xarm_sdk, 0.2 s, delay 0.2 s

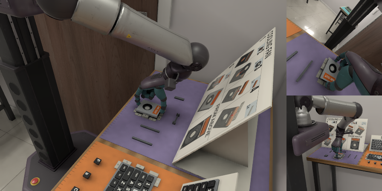R 487 30 22, -1 0 -100, -100 -6 1, 50, tips 15 2 124, 15 90 125, 7 44 70, -10 41 61, -21 40 56. Base. Camera 733 -473 498, -38 70 -61, 87 49 2
arm.set_servo_cartesian([487.0, 30.5, 21.7, 179.4, -0.2, -86.8])
arm.set_gripper_position(440)
arm.move_thumb(15.1, 2.4, 124.1)
arm.move_index(15.1, 90.3, 125.1)
arm.move_middle(6.6, 43.9, 69.7)
arm.move_ring(-9.6, 41.1, 61.5)
arm.move_little(-20.9, 40.1, 55.5)
base.move(0.0, 0.0, 0.0)

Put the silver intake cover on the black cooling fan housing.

arm.set_gripper_position(516)
arm.move_thumb(15.0, -3.9, 124.1)
arm.move_index(15.1, 97.0, 125.0)
arm.move_middle(6.5, 43.9, 70.5)
arm.move_ring(-9.8, 40.3, 62.0)
arm.move_little(-20.9, 40.1, 56.5)
base.move(0.0, 0.1, 0.0)
